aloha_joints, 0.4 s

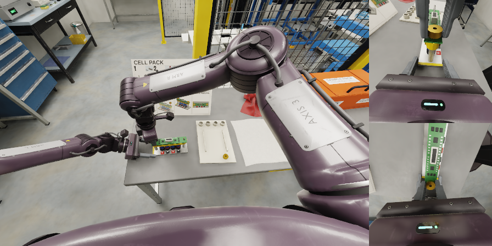R joints 105 -9 -116 80 -64 19 -102, 445 101 96, 0 0 -100, -98 -20 0, 23. L joints 75 56 -121 93 -5 40 -132, 445 115 16, 1 -89 -45, -100 -1 0, 64. Torso joints 770. Base. Head -6 53. Camera 131 -4 623, 60 -6 -80, -10 -100 0
[1.309, 0.984, -2.113, 1.618, -0.079, 0.693, -2.311, 0.58, 1.832, -0.161, -2.025, 1.393, -1.117, 0.336, -1.772, 0.21, 0.770, 0.000, 0.000, 0.000, -0.099, 0.919]

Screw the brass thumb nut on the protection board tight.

[1.314, 0.983, -2.116, 1.621, -0.085, 0.686, -2.312, 0.49, 1.739, -0.132, -1.916, 1.356, -1.241, 0.236, -1.075, 0.00, 0.771, 0.000, 0.000, 0.000, -0.098, 0.919]
